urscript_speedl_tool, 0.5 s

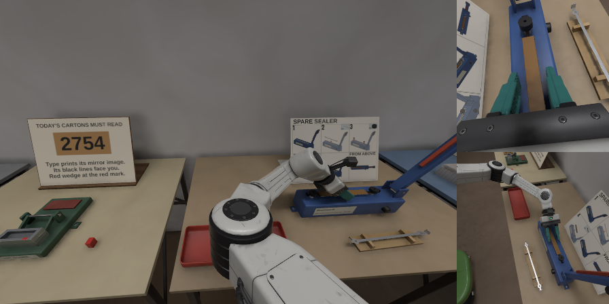R 419 420 387, 79 62 4, 5 0 -100, 40. Base. Camera 511, 0 54 84, 100 0 0

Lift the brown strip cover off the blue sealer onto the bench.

speedl(in_tool([0.000, 0.001, -0.003, 0.00, 0.00, 0.00]), a=5)
rq_move(254)
set_base([0.000, 0.000, 0.000])
